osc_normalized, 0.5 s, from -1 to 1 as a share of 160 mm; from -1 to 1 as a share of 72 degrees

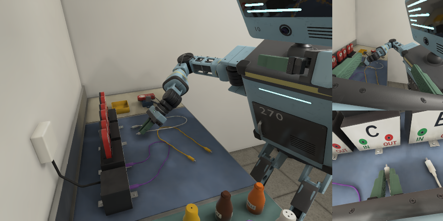R 484 -440 33, 75 -15 -64, -19 -98 1, 11. L 407 108 437, -30 -95 -7, -95 30 -4, 110. Base. Camera 821 298 527, -49 -75 -44, -83 56 -5

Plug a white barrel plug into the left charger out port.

[0.275, 0.521, 0.079, -0.003, -0.012, -0.066, 0.99, 0.000, 0.000, 0.000, 0.000, 0.000, 0.000, -1.00, 0.000, 0.000, 0.000]
